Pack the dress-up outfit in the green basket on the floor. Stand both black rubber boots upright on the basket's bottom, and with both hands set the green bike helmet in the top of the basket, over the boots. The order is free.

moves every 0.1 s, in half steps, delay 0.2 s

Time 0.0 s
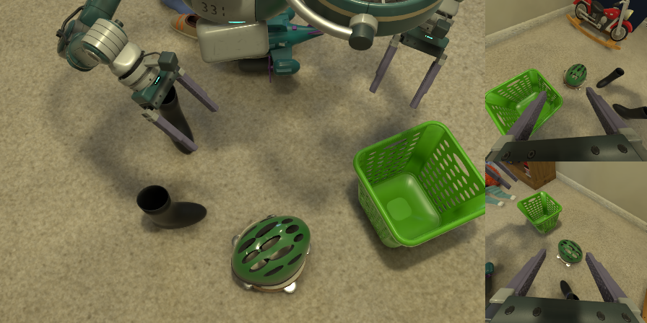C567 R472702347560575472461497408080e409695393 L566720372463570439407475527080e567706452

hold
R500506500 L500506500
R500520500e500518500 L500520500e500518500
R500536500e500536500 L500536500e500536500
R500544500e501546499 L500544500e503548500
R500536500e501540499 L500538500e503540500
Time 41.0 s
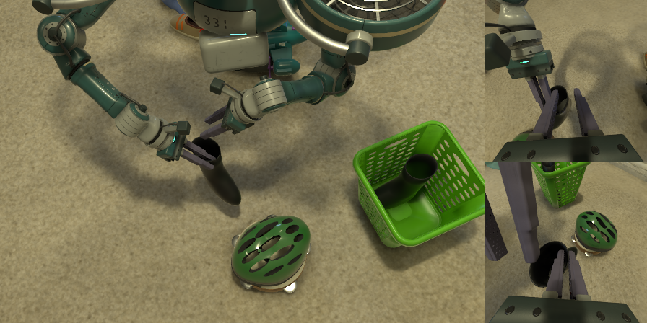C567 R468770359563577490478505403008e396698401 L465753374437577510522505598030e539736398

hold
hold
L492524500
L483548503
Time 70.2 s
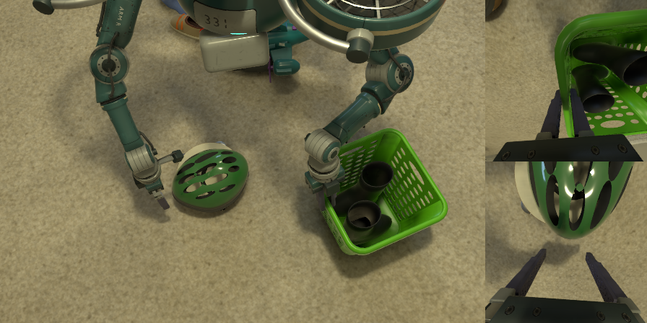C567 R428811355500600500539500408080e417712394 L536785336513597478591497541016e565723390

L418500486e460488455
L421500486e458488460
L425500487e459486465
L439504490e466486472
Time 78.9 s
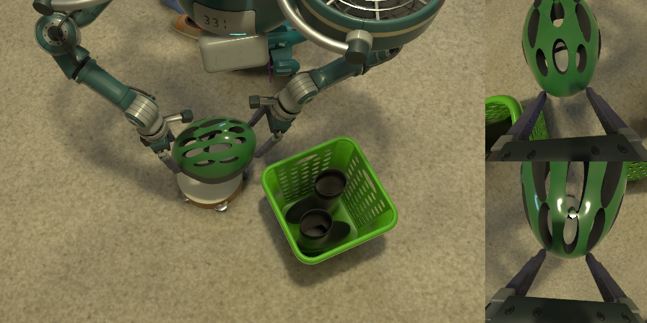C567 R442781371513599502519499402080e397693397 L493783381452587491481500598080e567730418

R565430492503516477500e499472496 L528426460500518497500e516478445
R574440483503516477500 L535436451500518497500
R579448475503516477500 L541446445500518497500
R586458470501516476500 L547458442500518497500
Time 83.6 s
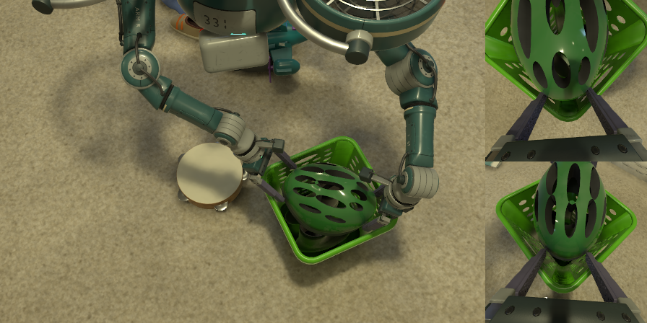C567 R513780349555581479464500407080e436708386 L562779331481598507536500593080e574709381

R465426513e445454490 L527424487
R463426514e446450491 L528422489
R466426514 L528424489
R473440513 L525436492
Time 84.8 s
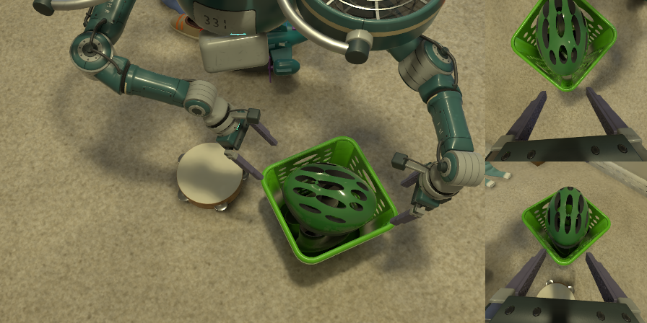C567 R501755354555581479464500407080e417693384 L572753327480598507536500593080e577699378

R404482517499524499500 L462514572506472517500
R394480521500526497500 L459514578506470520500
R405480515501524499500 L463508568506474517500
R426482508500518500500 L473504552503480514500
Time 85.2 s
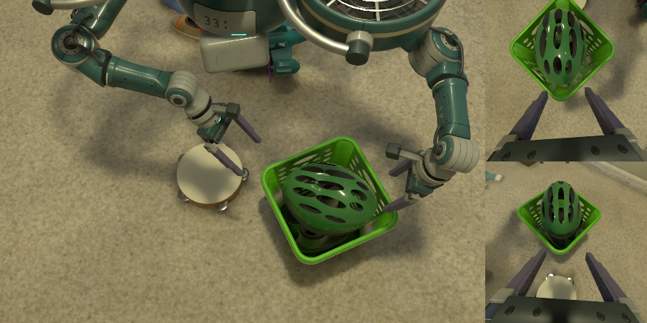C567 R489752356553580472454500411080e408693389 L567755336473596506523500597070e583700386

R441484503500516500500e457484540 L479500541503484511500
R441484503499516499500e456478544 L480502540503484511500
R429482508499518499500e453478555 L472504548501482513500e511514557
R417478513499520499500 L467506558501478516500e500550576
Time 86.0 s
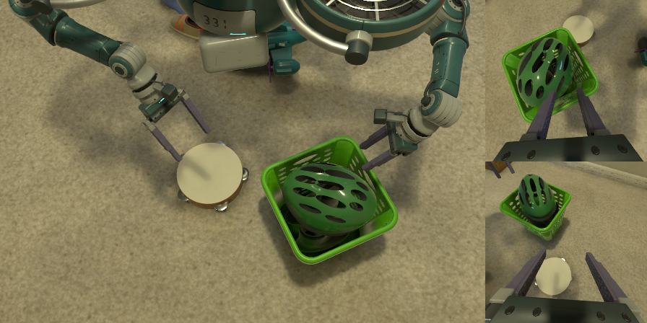C567 R457744360545579458432500427080e385686411 L555757358454589497495501600042e591701412

R378490525499530499500 L455534565497468520500
R380504529499528499500 L452542554497470520500
R385520529499528499500 L456546541496472518500
R394538527497530500500 L463546525496476516500
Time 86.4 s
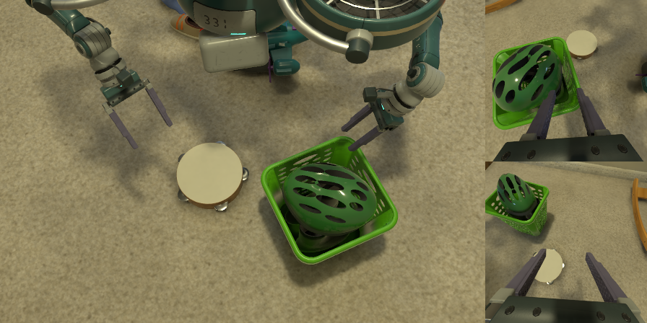C567 R434741364537578449419500442080e379682434 L548762371446583485474501596042e584710433

R415552517499528501500 L475536511496484510500
R445558504499522501500 L489518503499492504500
R473548496500514500500 L499506499
R492526494
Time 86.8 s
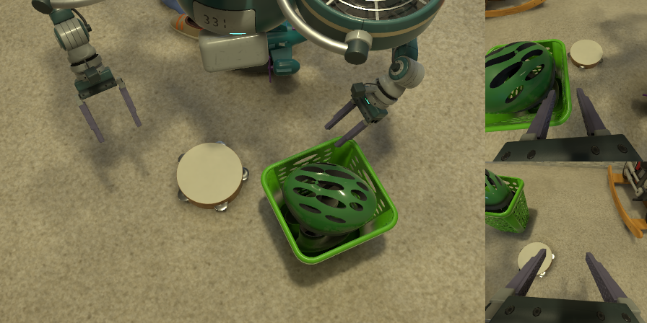C567 R415748369527577442409500458080e380680451 L541770376441577474460500592042e574714446

hold
hold
hold
R500500500 L492520497
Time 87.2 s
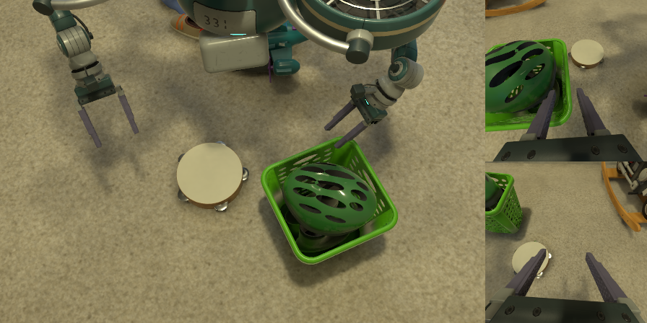C567 R413753368524577441407500462080e380681449 L541770376441577474460500591042e574715446

L487542493
L483556491
L484556493500500500465
L489548497
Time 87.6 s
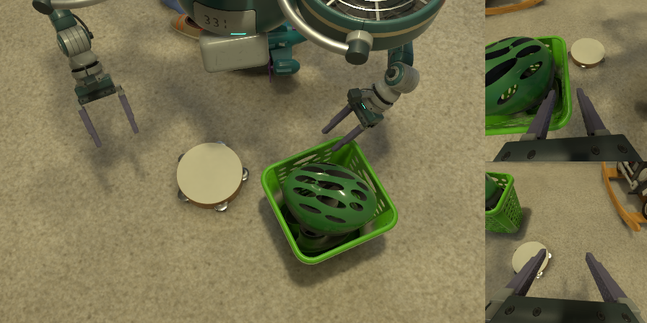C567 R413753368524577441407500462080e380681449 L539776375441577474460500591042e573716445

L494540497
L499524499
hold
hold
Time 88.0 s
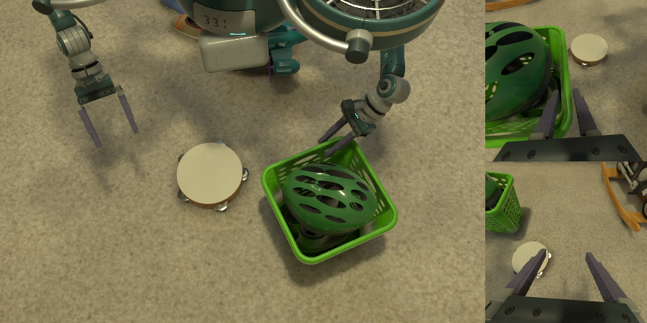C567 R413753368524577441407500462080e380681449 L537785374441577474460500591023e570720442

hold
hold
L510496501
L523494503
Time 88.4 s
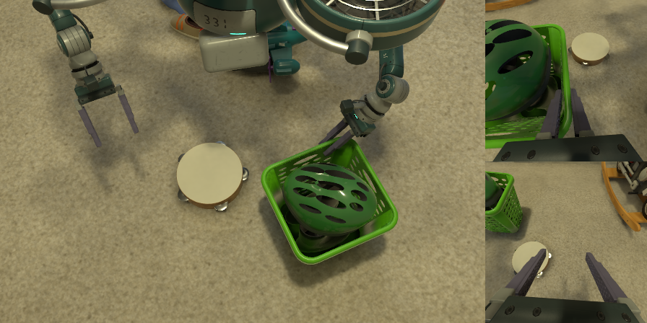C567 R413753368524577441407500462080e380681449 L537785374442577473459501591016e570721443

L545494509
L562498511503496500500
L576500514
L581502516504492499500
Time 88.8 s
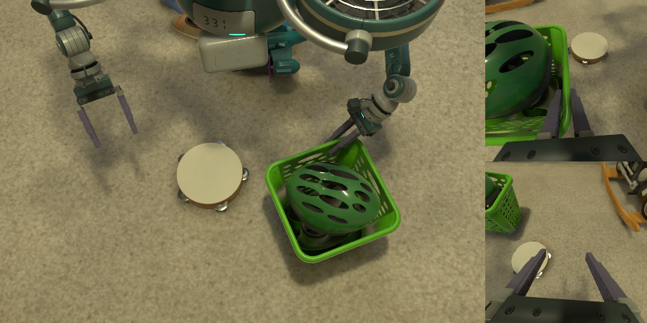C567 R413753368524577441407500462080e380681449 L542784375440576474461501592016e571719443

L582500514
L578500513
L578502513504494499500e516494487
L578502513e513496484
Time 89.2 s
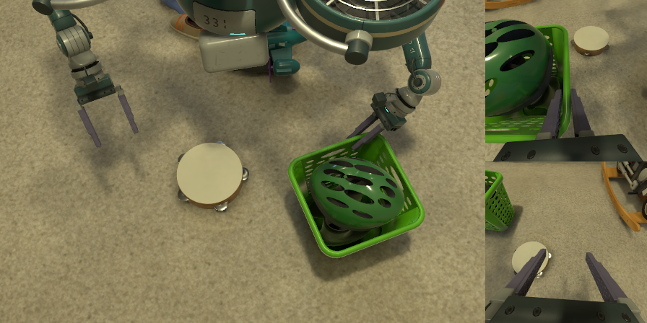C567 R413753368524577441407500462080e380681449 L557784378441576472459501591016e575716442

L579502514504494499500
L578500513
L578500513504494499500
L581500513
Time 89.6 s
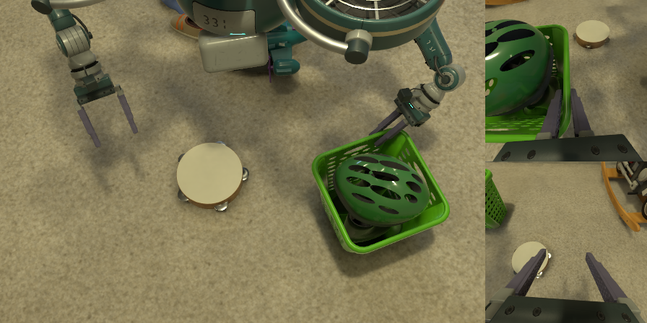C567 R413753368524577441407500462080e380681449 L570784380441576471458502591016e578715439

L578502513504494499500
L574502511504494499500
L558506510
L541508507504496499526
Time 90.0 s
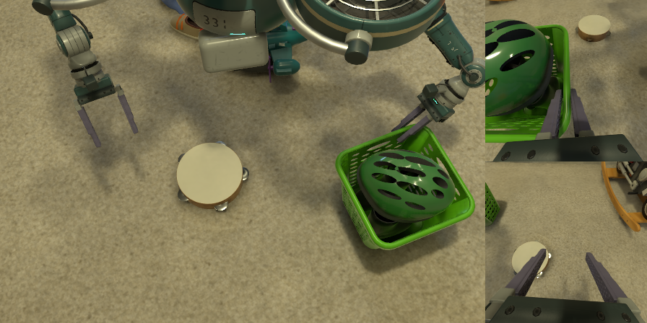C567 R413753368524577441407500462080e380681449 L586784383442576471457502590016e582713433

L523508506
hold
hold
hold
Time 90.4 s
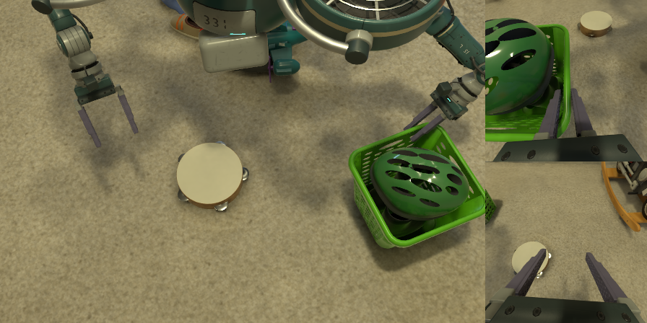C567 R413753368524577441407500462080e380681449 L593785384442576470456502590024e584713425

hold
hold
hold
hold
hold
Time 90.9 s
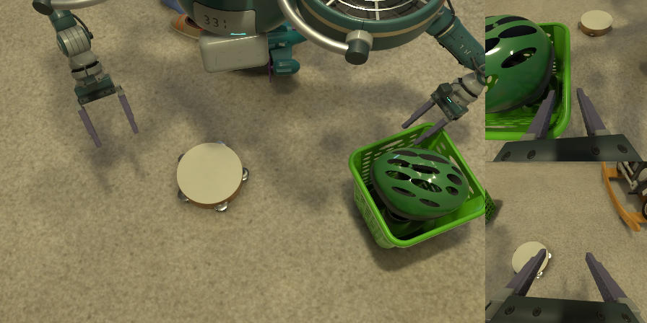C567 R413753368524577441407500462080e380681449 L593785384443577471455500589042e585713425

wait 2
L503474503
L506452503
L507456504e501490527
Le490512507
Le484526496
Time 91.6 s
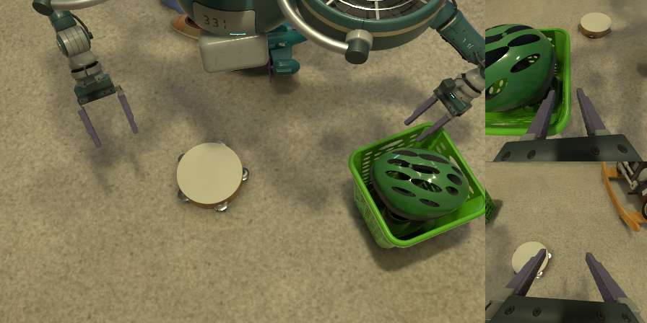C567 R413753368524577441407500462080e380681449 L594779384443577471455500589042e585710428

L496494499500500500503e484522496
L497468506e490508516
L490442513500502500500e491494540
L455446520497506500500e474500565
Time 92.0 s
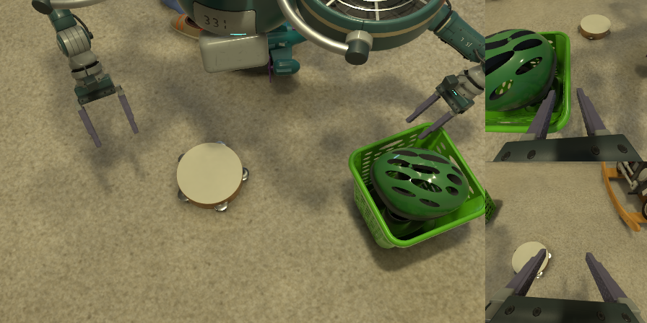C567 R413753368524577441407500462080e380681449 L594777384443577471455500589043e583713429

L411468524496510499500e452514579
L380490524493512499500e433522580
L368498521492512500500e425528566
L371504518493512501500e421526554
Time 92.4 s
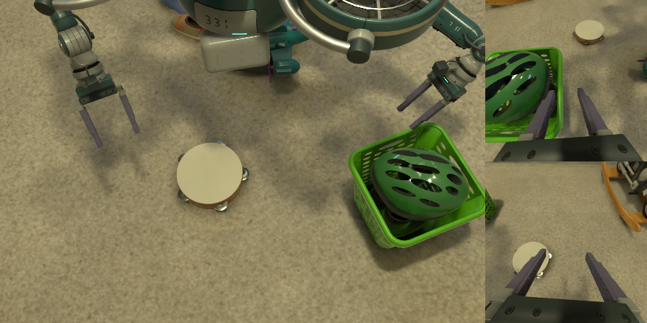C567 R414753368524577441407500462080e380681449 L584769388443578472458503591045e578714440

L376508517493512501500e422520547
L377512518493512501500e422512544
L376514520493512501500e422506541
L374518521494512500500e419502535
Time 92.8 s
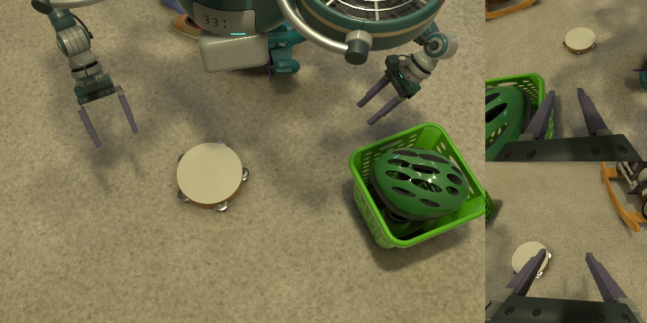C567 R413753368524577441407500462080e380681449 L559770392442577473466508594045e563719452

L376522520494512500500e417500530
L378526517492512500500e419494527
L380532515492512500500e429486525
L384538517492512500500e455478523
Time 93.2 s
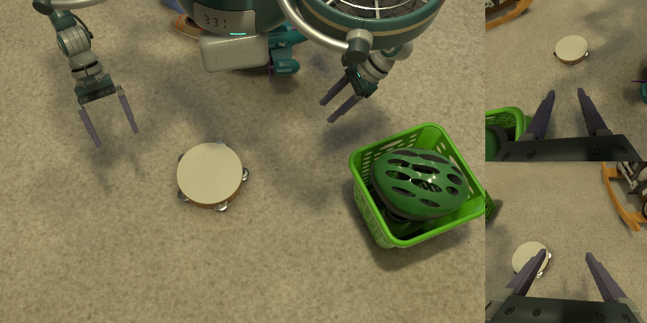C567 R413753368524577441407500462080e380681449 L536774396441576474473512596045e547719459

L390546517494512500500e482480518
L395560517494512500500e497490508
L398568514494512500500e490506496
L398570511492512500500e492518486
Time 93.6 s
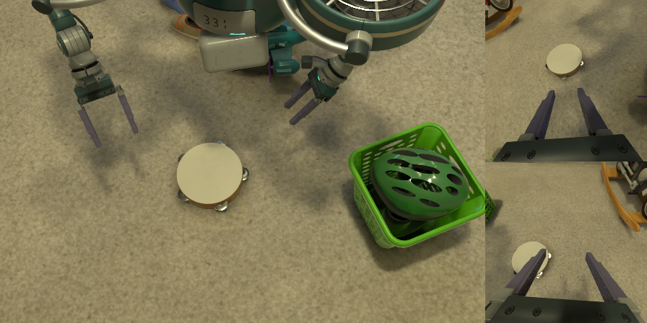C567 R413753368524577441407500462080e380681449 L516781398440576474479516597045e537716463

L395562505492512500500e493526479
L391552504494512500500e492528475
L387544503494510500500e487532467
L385544501494510500500e486536460
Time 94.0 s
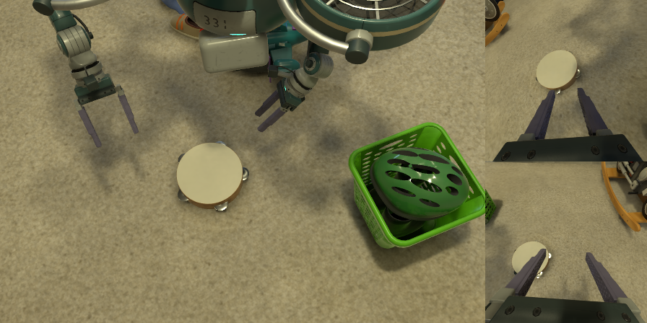C567 R413753368524577441407500462080e380681449 L495794400438574475487521597045e535719461

L388548501493512499500e486542449
L397554498494512500500e479544436
L407562497494512500500e475544426
L429560494496508499500e476538428
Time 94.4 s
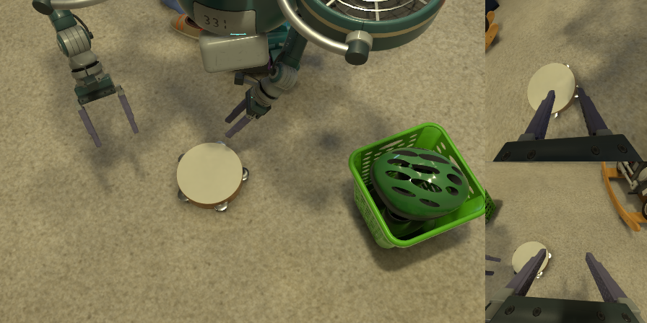C567 R413753368524577441407500462080e380681449 L470804400436573477496526596045e532726454

L455552494496506499500e480528438
L482532496e489516463
hold
L501504501
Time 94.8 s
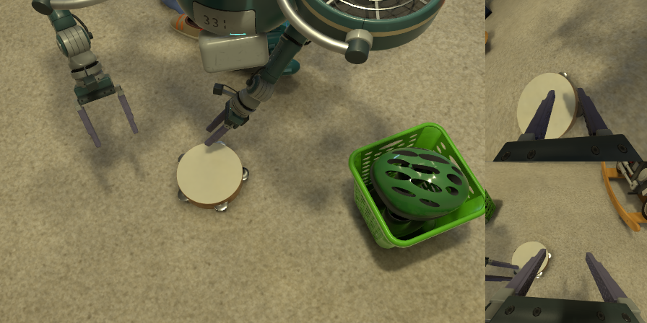C567 R413753368524577441407500462080e380681449 L457814399435573478501530596045e528733440

hold
hold
hold
L500522494501500499500
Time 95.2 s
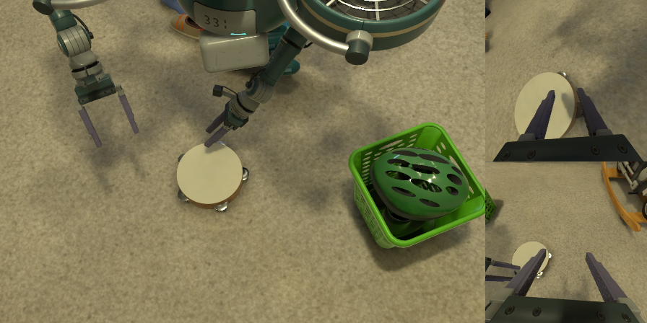C567 R413753368524577441407500462080e380681449 L457815399435573478501529596045e527734438

L500542489500500497500
L501550487
L501542490500500497500
L501534496
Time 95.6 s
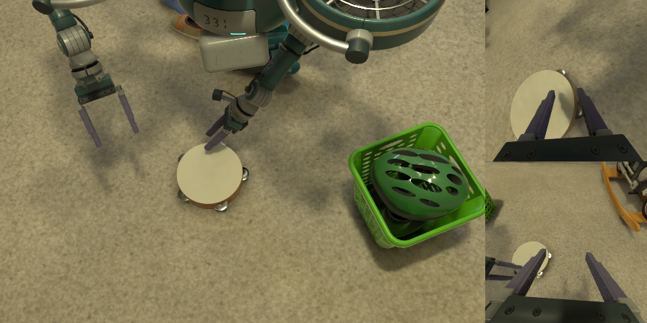C567 R413753368524577441407500462080e380681449 L457820398435573478501529596045e527735434

L504526496501498496500
L516516479500496494500
L528508460499492493500
L541508442499490490500
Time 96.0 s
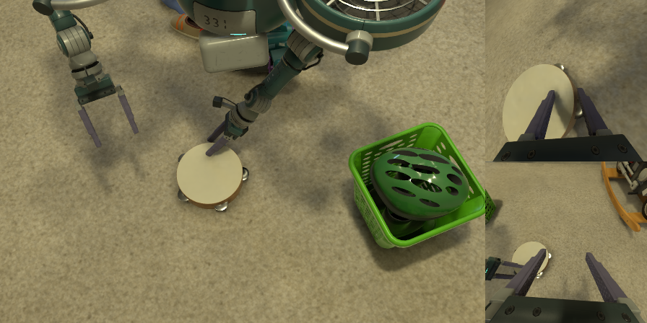C567 R413753368524577441407500462080e380681449 L457826396437574478501529596045e526737424

L550508434499490490500
L551508432500490489500
L551508435500490492500
L547508439501490490500
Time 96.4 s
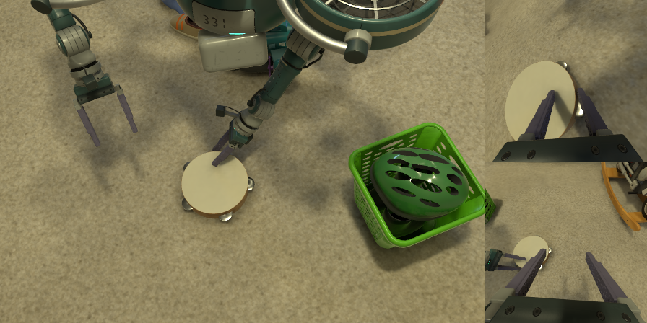C567 R413753368524577441407500462080e380681449 L463826387441576473497531595045e526737425

L547508439500490492500
L547508439500490492500
L551508438499488490500
L551508438500488489500
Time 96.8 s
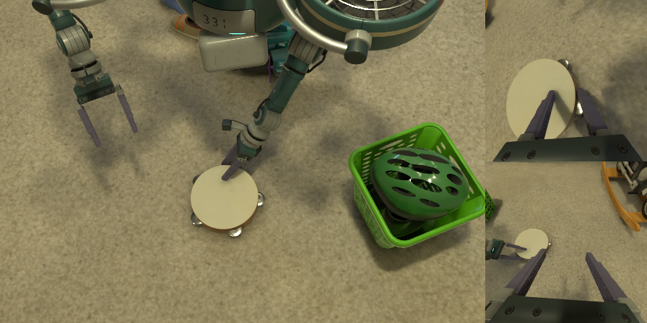C567 R412753369524577441407500462080e380681449 L470826375446579469493532595045e526738422

L550508439501490490500
L548508441500490492500
L550508439500490492500
L548508441500490492497
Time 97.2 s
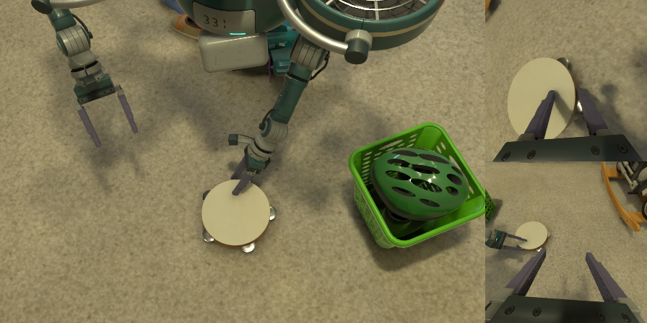C567 R413753368524577441407500462080e380681449 L478827364452581466489533594046e527738418

L550508439501490493500
L550508442501490493500
L550508442501490493500
L550508442500490492500
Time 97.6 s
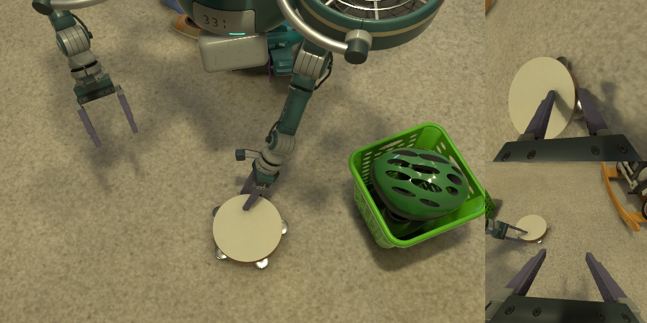C567 R413753368524577441407500462080e380681449 L484827354457582462485535593046e528738411

L548508444500490492500
L544508451501490493500
L540508460503492494500
L528508477
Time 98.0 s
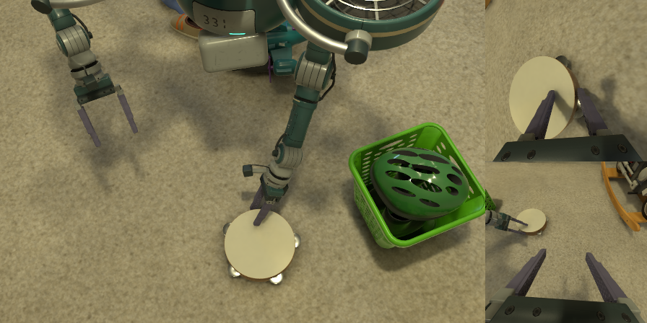C567 R413753368524577441407500462080e380681449 L492827341463583459480536591045e529737402

hold
hold
hold
hold
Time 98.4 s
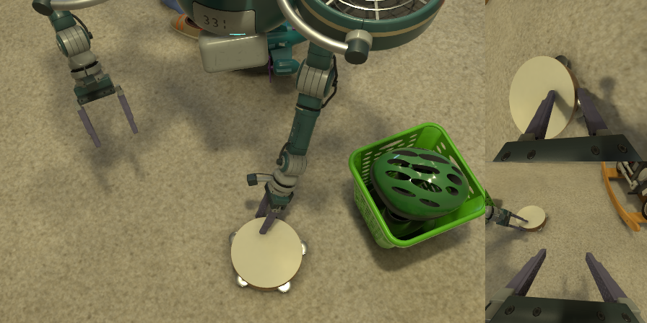C567 R413753368524577441407500462080e380681449 L495827337465584458478536591045e529735396

L506486508
L506466511503498500535e508518562
L503440514506494506500
L499430518511488511500
L493424518514484517500
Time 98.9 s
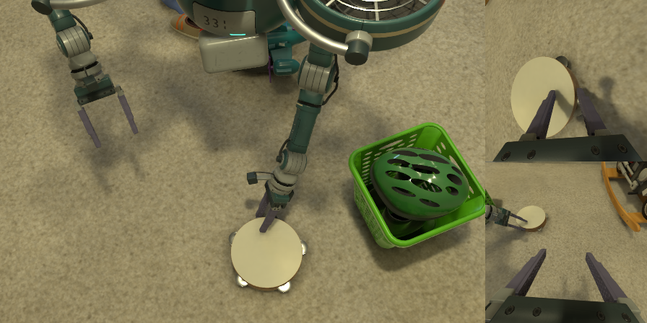C567 R413753368524577441407500462080e380681449 L496824337465584459478536591043e530737402

L491424517516482521500
L490424518517480523500
L490424518518480524500e490500533
L489426520518480524500
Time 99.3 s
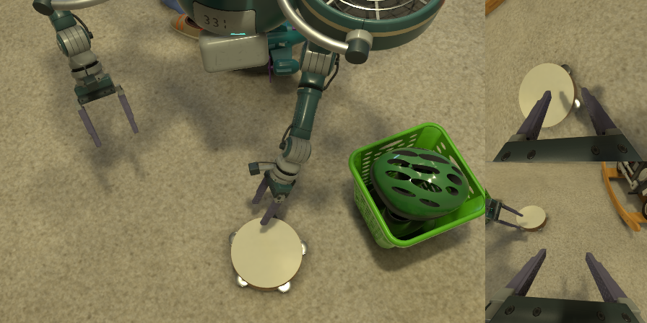C567 R413753368524577441407500462080e380681449 L495810341460583462467526591065e532738413

L489426520518482524500
L491436517516484518500e510500516
L493450513511488514500e513500510
L497472508507492510500
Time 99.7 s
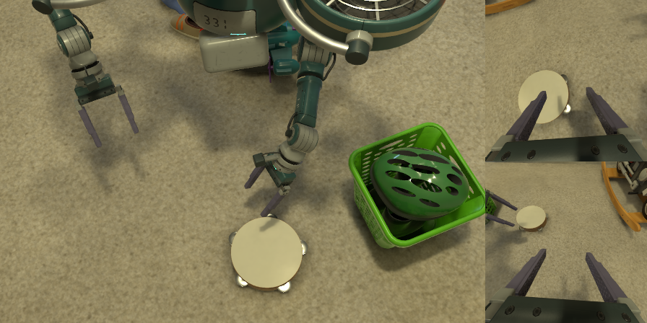C567 R413753368524577441407500462080e380681449 L493795345452581466452508587080e530738419

hold
hold
L500500500
hold
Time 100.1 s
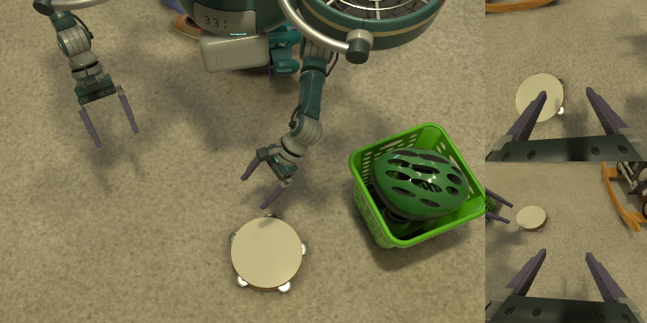C567 R413753368524577441407500462080e380681449 L492788346448579467446500584080e531738421

hold
hold
hold
hold
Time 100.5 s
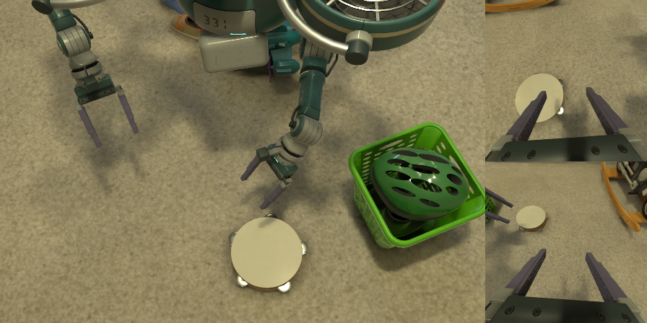C567 R413753368524577441407500462080e380681449 L492788346448579467447500585080e531738421

hold
hold
hold
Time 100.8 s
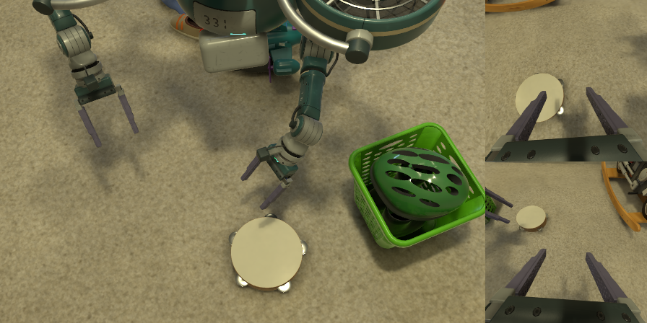C567 R413753368524577441407500462080e380681449 L492788346448579467447500585080e532738421

hold
hold
hold
hold
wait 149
done
